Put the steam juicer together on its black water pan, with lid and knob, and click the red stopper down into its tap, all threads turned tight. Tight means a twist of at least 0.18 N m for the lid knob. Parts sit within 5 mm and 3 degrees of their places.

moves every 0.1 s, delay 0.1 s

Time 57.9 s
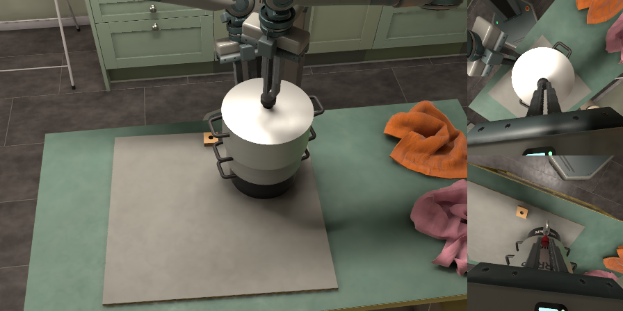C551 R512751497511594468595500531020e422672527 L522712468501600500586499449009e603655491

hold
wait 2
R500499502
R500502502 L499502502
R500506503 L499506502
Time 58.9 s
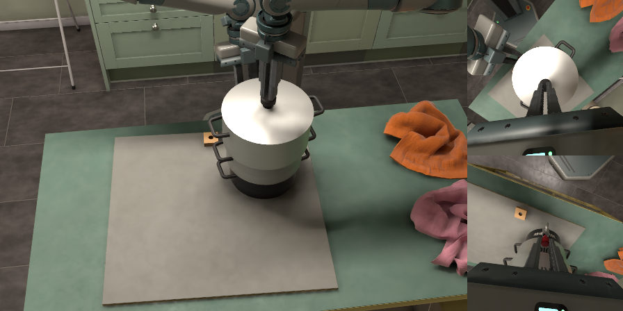C551 R512755498511594468595500531020e422675526 L521716469500600500586500449009e604657490

R500512501 L499516502
R499513500
R499514500 L500516500
R500515500 L500516500
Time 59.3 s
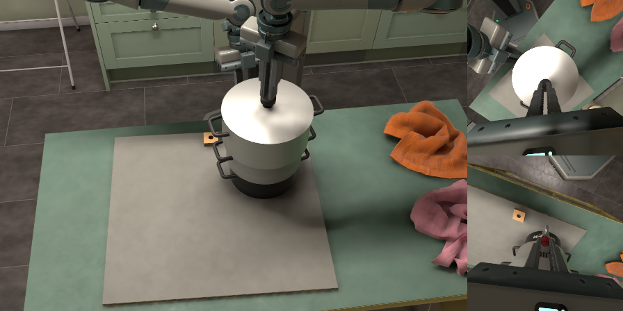C551 R512760498511594467595500531020e423678525 L521716469500600499586500449009e603658490

R500516500
R499520500
R500521500
hold
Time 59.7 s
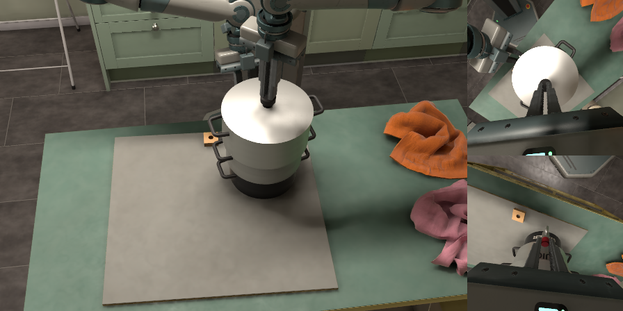C551 R512760498511593465595500531020e422679525 L521716469500600499586500449009e603658489

hold
hold
R500513500
R500508500e502501499 L500515499
R500503500 L500509499
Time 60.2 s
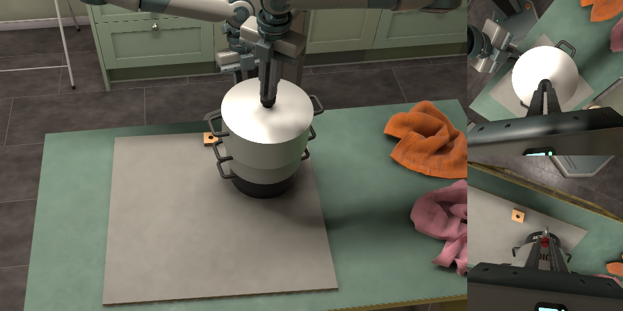C551 R512761498511593465595500531020e422679525 L521716469500600499586500449009e603658489

R500499501 L500503500
R500498501 L500502500
hold
hold
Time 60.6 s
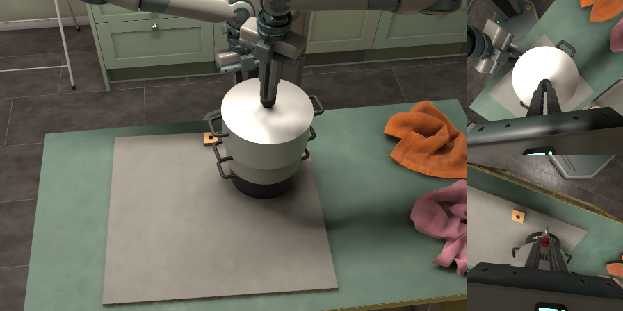C551 R512761498511594467595500531020e423678525 L521716468500600500586500449009e603658490

hold
L500501502
R499499502500500500517 L500500502
hold
